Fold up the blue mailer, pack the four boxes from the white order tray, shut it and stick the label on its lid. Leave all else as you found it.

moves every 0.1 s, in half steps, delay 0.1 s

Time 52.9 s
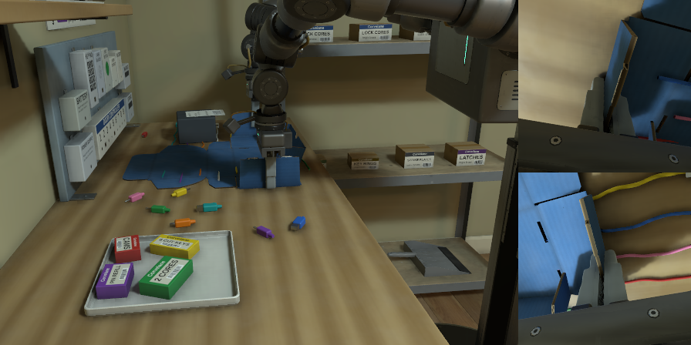C520 R496582578493599489490510599002e545491622 L506593487499600500490500599005e523492437

R495502507
R497502501 L501506498501500498495
R501502492502502501500 L499482497
R506490477504502501500 L497460497503502499500
R509470463508502501500 L497444501
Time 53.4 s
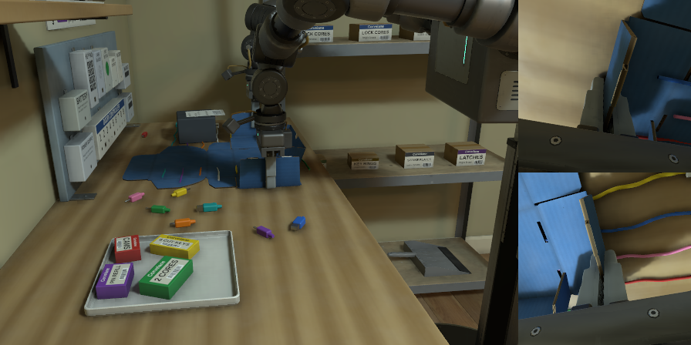C520 R496582577493599490490509599002e545491621 L506592486500600501490499599003e523491436

R511454453508500501500 L502444513
R508452448508500501500 L501448528
R506458449506500500500 L495456543e508466537
R504468448 L492464552500500500500e508472550
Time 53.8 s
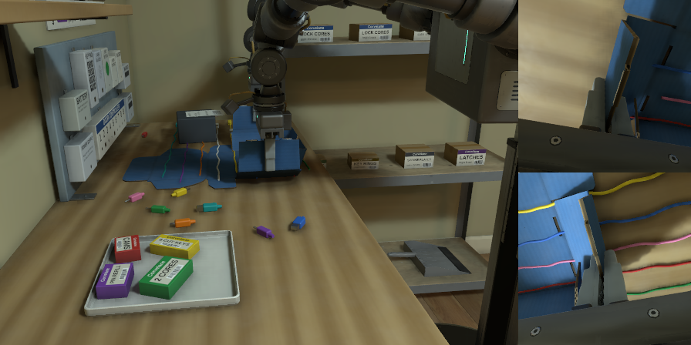C520 R498573569492600498492501600002e542484612 L506581488500600501491499600003e525483438

R503480456500500500500 L494474547498500499500e505484546
R501492473 L495488530500500500500e501496526
R499504497492498499500 L497504508508500501500
R498512518477498498500 L500514489523500502500
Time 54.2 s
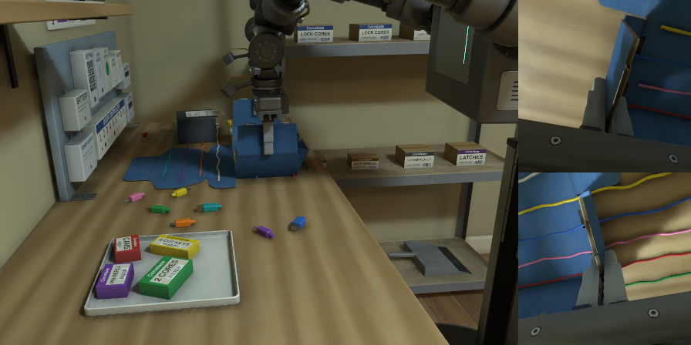C520 R498569563492600500492499600002e540481608 L505576495501600499491501600003e526480444

R495520530467500497500 L501520479535500504500
R495524537463500497500 L502522477539500504500
R495534538455500494500 L503526475544500503500
R495544543443500494500 L501534473554500505500
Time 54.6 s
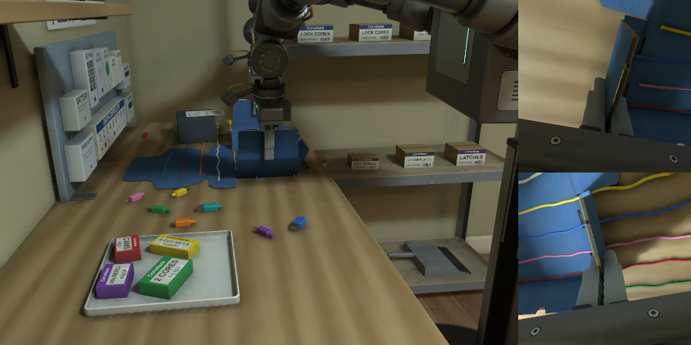C520 R498572568493598480491519598002e548489625 L505579491498598520491480598003e526487421

R495544538449500494524 L503532475550500503523
R497530520469500497500 L500520487532500501500
hold
hold
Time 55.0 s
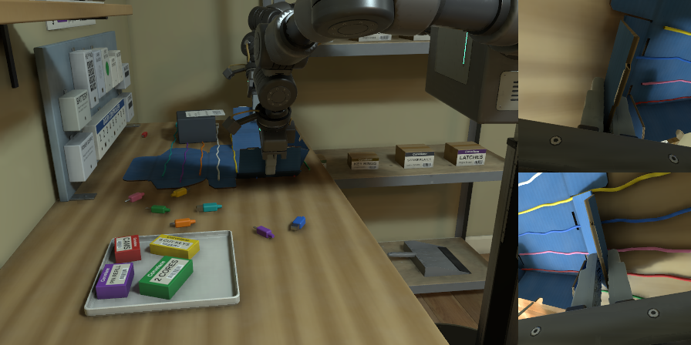C520 R497578574496589454492545589023e554499635 L505584487496589545492455589019e530498402

hold
hold
R498484510 L500482487
R496452528498502499500e516468510 L501448468
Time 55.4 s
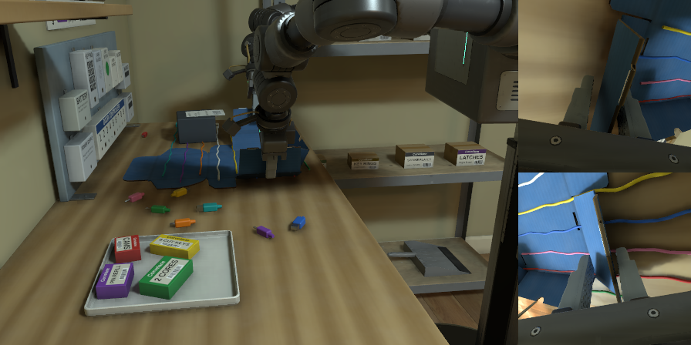C520 R497578575496589454492546589026e554498635 L506584487496589545492455589026e531497402

R487428529505500498507 L500416458500500500503e531440460
R477424511519498494500 L499404457496500501500e531428473
R458438481532494493515 L479414475484500498512
R440454461541496492500 L451434501468500495500
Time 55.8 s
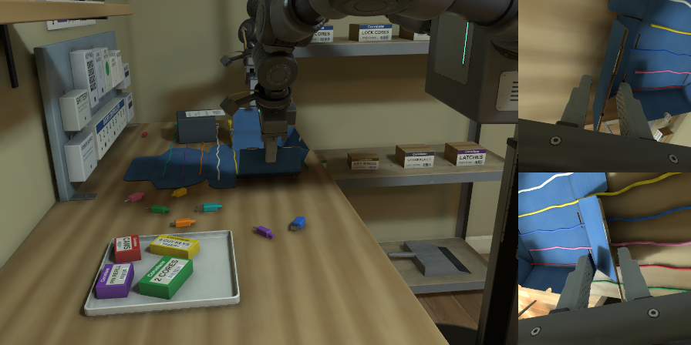C520 R495567579497591458492542590033e554490633 L506570480496589544492455589029e535488396

R425476454541496493505 L422456527458500493507
R419498454533498497500 L409480539457500495500
R422520457527498501503 L407504541465500498504
R430538458523500502500 L409526535471500498500
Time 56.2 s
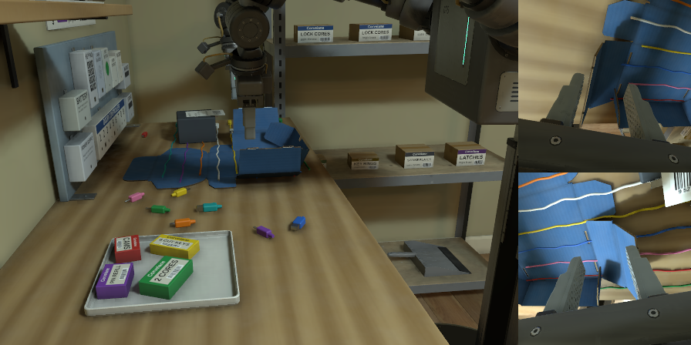C520 R480561570502598483492517598049e536481597 L491561484499598519491481598049e529475427

R446560466518500502500 L425554524479500499500
R470582478 L453582513487500500500
R488598493 L479604505
R498602499 L494612504
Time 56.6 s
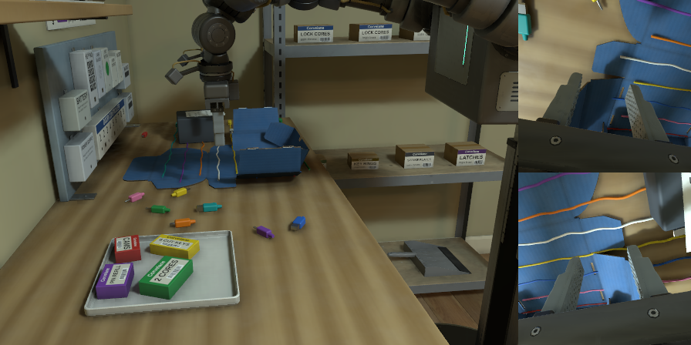C520 R471573565502600493491507599049e531492582 L478572488501600507491493599049e525485445

R502580501 L501590503
R503542499 L500548500
R500510500
hold
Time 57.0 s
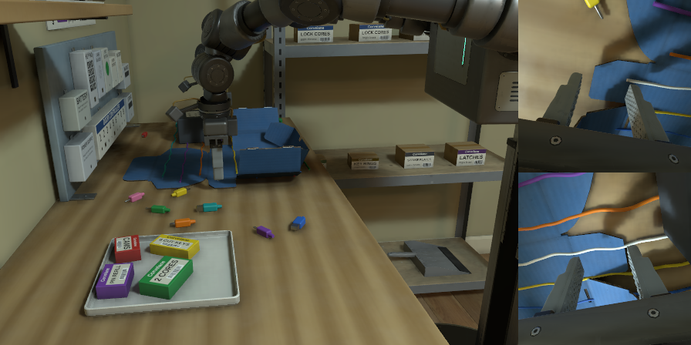C520 R471586565501600493491507599049e530499583 L477586488500600507491493599049e523493446

hold
L502500501
hold
R501500498
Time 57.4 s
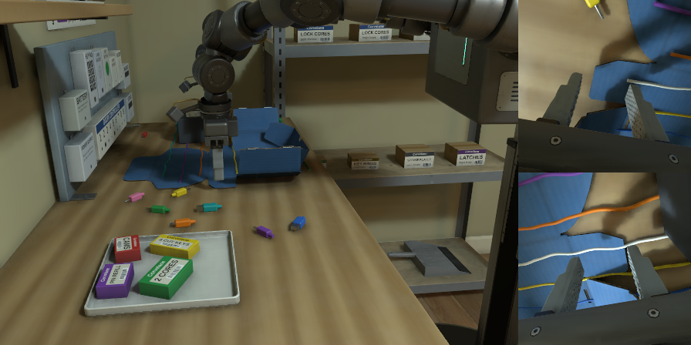C520 R471586565501600493491507599049e530499583 L478586489500600507491493599049e523493446

hold
R503498499
hold
hold
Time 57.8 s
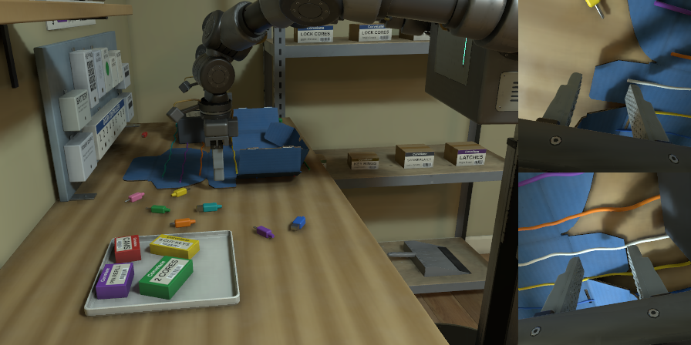C520 R471586565501600493491507599049e530499583 L478586489500600507491493599049e523493446

hold
R501520504 L498520506
R501540509 L498538512499500502500
R501546509 L498544512e497526520
R497532501 L497532508
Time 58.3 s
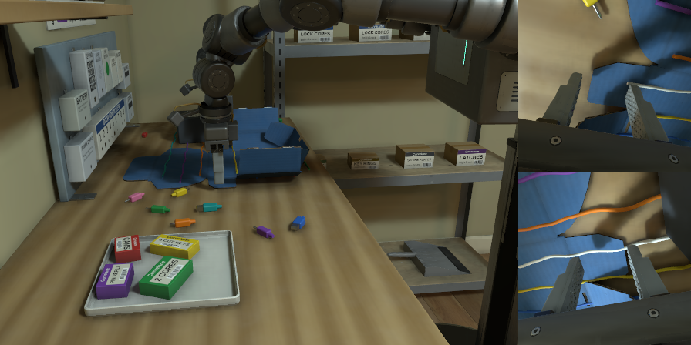C520 R471590565501600493491507599049e529501583 L478589489500600507491493599049e523495448

R500516494499500502500 L500516506
R503510486 L501508509502500501500
R503510480 L500506517
R503508474499500497500 L497506525501500498500
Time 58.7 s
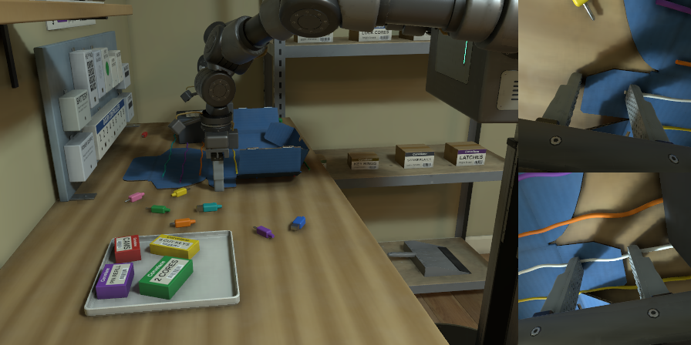C520 R471593566500600494492506599051e529503583 L477593491499600507491493599050e523497450

R503502474509500499500 L498500523488500498500
R501492479521500501500 L498490518477500498500e514512586
R502482477516498502500 L499480521482502498500
R501476475506498500500 L500474523494502500508
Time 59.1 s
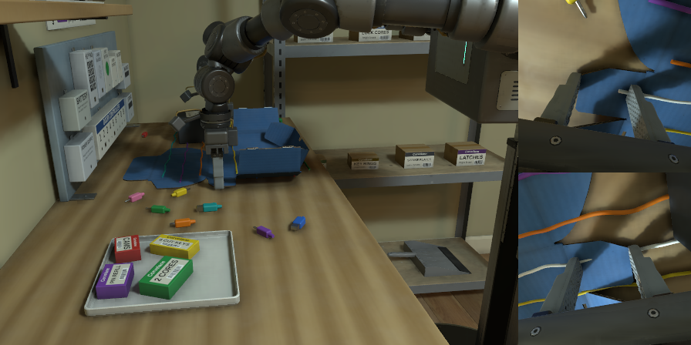C520 R471592564500600505492495600053e529502576 L477592493500600495490505599053e525499463

R502472471498498499507 L499470525
R504474472494498500500 L500474523508500501500
R502488490482498498500 L501490504517500500500
R500508513472498496500 L504506484527500501500
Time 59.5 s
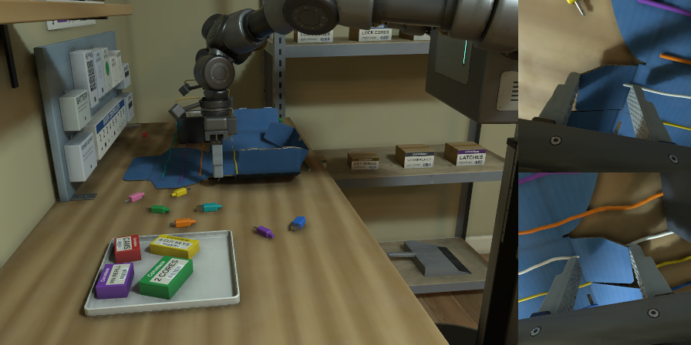C520 R471586562499600507492493599053e529498576 L477586494500600493491507599053e525496463

R497522525472500496500 L503520474529500502500
R497520526480500497500 L502518471521500501500
R498510516487500500500 L502512482513500500500
hold
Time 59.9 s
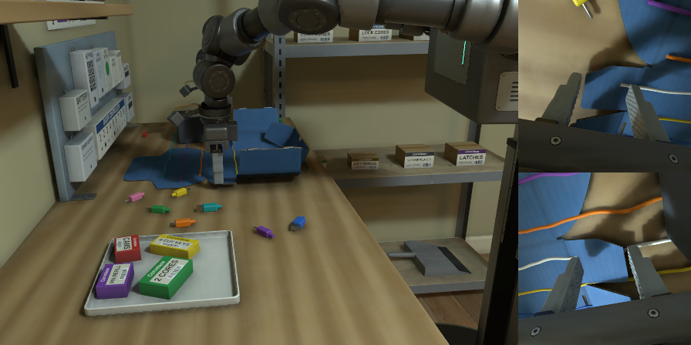C520 R471589565501600492491508599050e530501584 L477589490499600508491492599050e523496447

hold
hold
hold
hold
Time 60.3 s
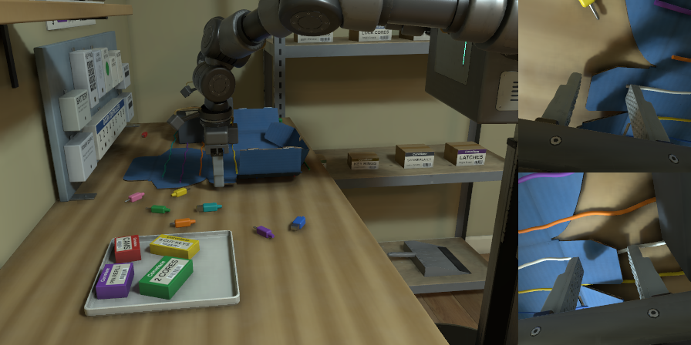C520 R471590567501599489491511599050e530501586 L478590490499599511491489599050e522497444

hold
hold
L501500498
L501500498
hold
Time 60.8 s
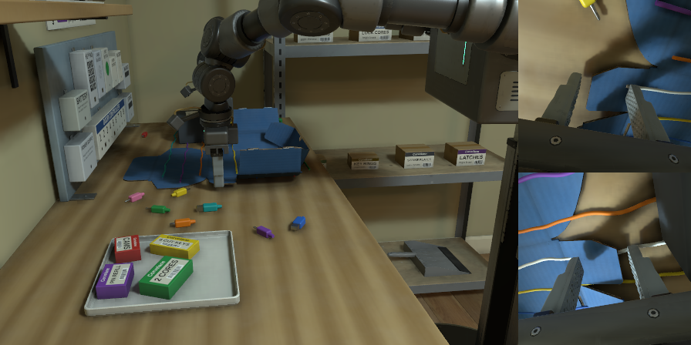C520 R471590567501599489491511599050e530501586 L478590489499599511491489599050e522497444

hold
R503516497 L501514504
R503528492 L500526513500502500500
R504526482498500499500 L499524521502502501500
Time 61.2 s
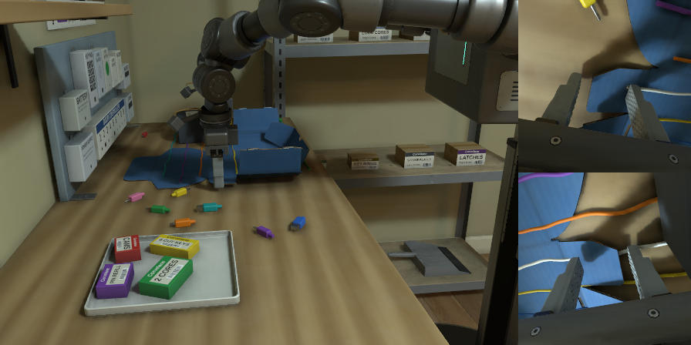C520 R472593566501599489491511599050e530503586 L478592490499599511491489599050e522499445

R501506475494500500500 L497506526506502502500
R501496473482500498500 L497492525516500502500
R502484477472500496500 L498480518527500501500
R502468477463500495500 L496466516535500502500
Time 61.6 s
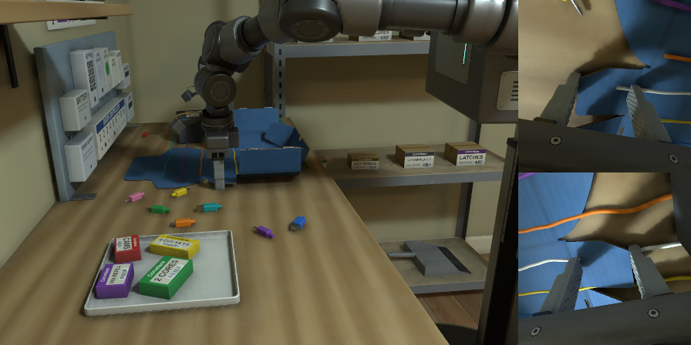C520 R472592564502598482492519598052e530504588 L477591493499598518491482598053e522499441

R503458474465498498500 L498458523535502504500
R503458469475498499500 L498458529524502504500
R501466467 L499464532512500502500
R502468467492500499500 L497468533508500501500
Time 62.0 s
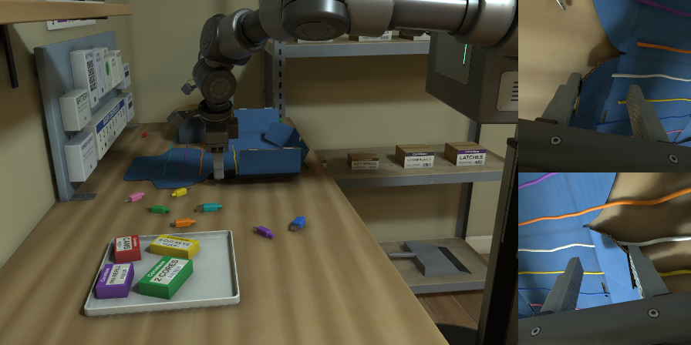C520 R472585560503594467492533594050e531502594 L477585497497594533493467594051e522499432

R503470463490500498495 L496470535511500500495
R505476463488500498500 L497476537513500500500
R505482462488500498495 L496482539513500500495
R504490461485500499500 L496490541512500502500
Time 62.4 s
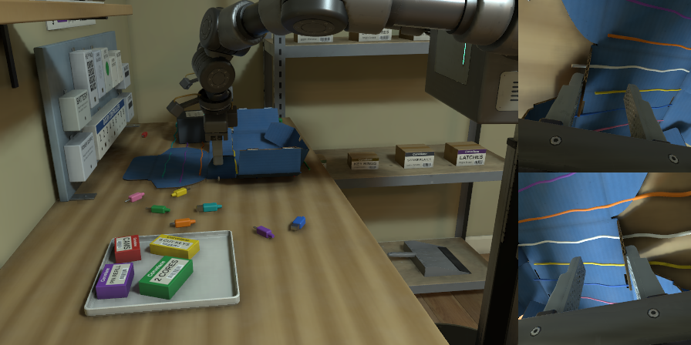C520 R472580553503592461492539592042e531500593 L477579503497592539492461592042e523497434

R504496459484500498496 L495496543515500501495
R504506461482500498500 L496506541516500502500
R504514461482500498496 L496514539518500502496
R503524463482500498500 L499524533518500502500
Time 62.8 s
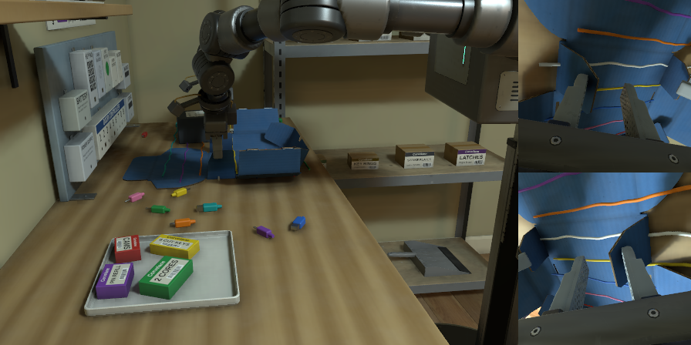C520 R473580545505587452493549587034e531502594 L476579512496588548493452587034e522500435

R503530467484500498496 L497530531518500502496
R503534475483500500500 L497534525518500502500
R503528486485500499507 L498530516516500502508
R501498509502500501500 L501498492498500499500
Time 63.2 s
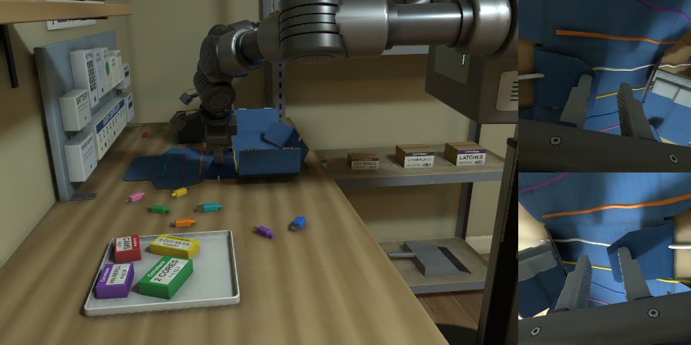C520 R474585539505581442493559581030e531509595 L475585517495581558494442581030e522508434

R497462533521500501516 L504462465479500499517
R493452559533500503500 L505450438467500499500
R497462573535502504500 L509470427463500497495
R503456569528512499500 L504496442457500495500
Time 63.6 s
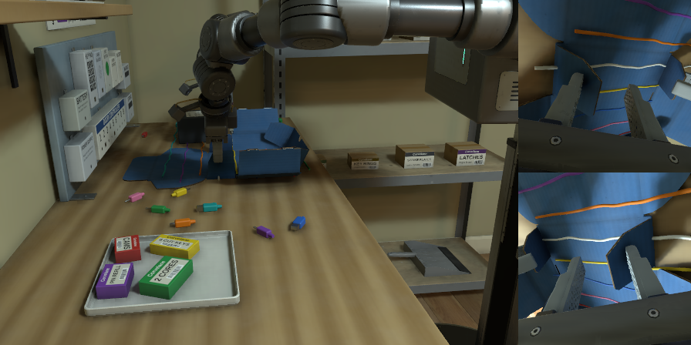C520 R473580547504588453493547588046e531504594 L476580510495588547493453588047e522503433

R511440551520524492500 L498514465453500494490
R529450519514544486500 L495522485449500494500
R547476494516560480496 L493522489451500495489
R556494474518570479500e508496524 L495522490456500497500
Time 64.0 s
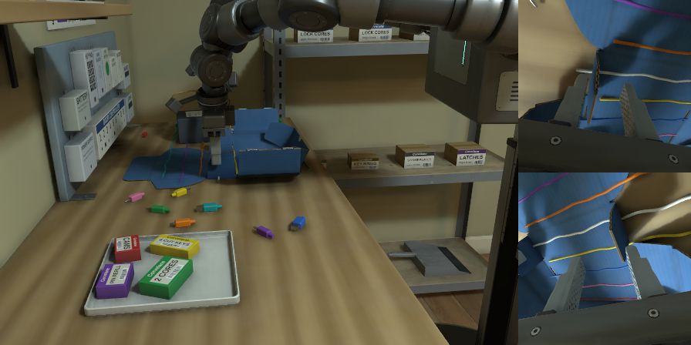C520 R476571554501594465514535593046e534494599 L475582503499598518492482598030e523495448

R556498469519572477500e505494510 L497522490469500497483
R555504467516574478500e503490503 L498516493
R557512467514576478504e501492498 L499508497494500500500
R557524467510576478500e498508499
